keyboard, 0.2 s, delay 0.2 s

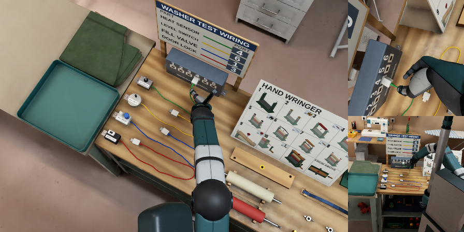R 78 1247 492, -39 43 82, 52 83 -18, 13, tips 15 27 124, 15 66 125, 6 44 74. Base. Camera 1337, 0 95 31, 100 0 0

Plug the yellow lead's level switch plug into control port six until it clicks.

> a5 r15 s14 i1 q12 l7
